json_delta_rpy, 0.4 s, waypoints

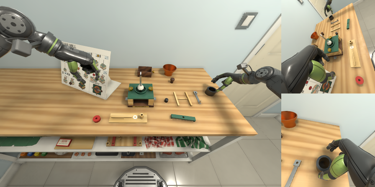R 586 -490 74, 12 40 -91, 97 -26 1, 78, tips 15 0 124, 24 93 125, 7 93 125, -10 41 66, -21 39 59. L 430 210 245, 0 0 -100, -43 90 0, 22, tips 15 -21 125, 15 -73 126, 7 -43 74, -10 -40 66, -21 -39 59. Base. Head 0 46. Camera 103 -1 496, 70 0 -72, 0 -100 0

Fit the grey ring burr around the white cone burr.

{"right": {"position": {"x": 1.0, "y": 2.6, "z": -40.3}, "rotation": {"roll": 0.5, "pitch": 0.1, "yaw": 0.0}, "grip": 0.70, "thumb": {"thumb_x": 0.1, "thumb_y": 6.1, "thumb_z": 0.0}, "index": {"index_x": 0.0, "index_y": -5.0, "index_z": 0.0}, "middle": {"middle_x": 0.0, "middle_y": -5.9, "middle_z": 0.0}, "ring": {"ring_x": 0.0, "ring_y": -0.1, "ring_z": -0.5}, "little": {"little_x": -0.6, "little_y": 0.1, "little_z": -0.1}}, "left": {"position": {"x": 0.0, "y": -0.1, "z": 0.0}, "thumb": {"thumb_x": 0.2, "thumb_y": 0.2, "thumb_z": 0.0}, "index": {"index_x": 0.0, "index_y": -0.6, "index_z": 0.0}, "middle": {"middle_x": 0.0, "middle_y": -0.1, "middle_z": -0.3}, "ring": {"ring_x": 0.0, "ring_y": 0.0, "ring_z": 0.1}, "little": {"little_x": 0.8, "little_y": -0.3, "little_z": -0.6}}, "head": {"pan": 0.1, "tilt": 0.0}}
